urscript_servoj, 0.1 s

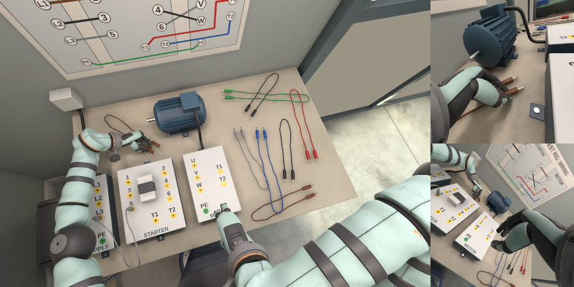R joints 137 52 -75 136 -115 107 -99, 305 -29 296, 0 1 -100, 100 0 0, 19, tips 13 24 104, 18 55 105, 3 55 105. L joints 74 34 -59 33 -81 79 119, 630 152 12, -36 -35 -87, -70 72 0, 1, tips 14 -29 104, 15 -48 105, 5 -37 54. Torso joints 231. Base. Camera 336 12 781, 31 -14 -94, -26 -96 6
servoj([2.3916, 0.9118, -1.3118, 2.3732, -2.0143, 1.8683, -1.7363]) # right
rq_move(195) # right
set_thumb([0.013, 0.024, 0.104]) # right
set_index([0.018, 0.055, 0.105]) # right
set_middle([0.003, 0.055, 0.105]) # right
servoj([1.2913, 0.5952, -1.0256, 0.5734, -1.4083, 1.3781, 2.0749]) # left
rq_move(253) # left
set_thumb([0.014, -0.029, 0.104]) # left
set_index([0.015, -0.048, 0.105]) # left
set_middle([0.005, -0.037, 0.054]) # left
set_torso([0.231])
set_base([0.000, 0.000, 0.0000])

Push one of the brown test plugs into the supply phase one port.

rq_move(193) # right
set_thumb([0.013, 0.023, 0.105]) # right
set_index([0.018, 0.055, 0.106]) # right
set_middle([0.004, 0.056, 0.105]) # right
rq_move(255) # left
set_thumb([0.017, -0.057, 0.091]) # left
set_index([0.019, -0.021, 0.090]) # left
set_middle([0.006, -0.038, 0.052]) # left
set_base([0.000, 0.000, 0.0001])
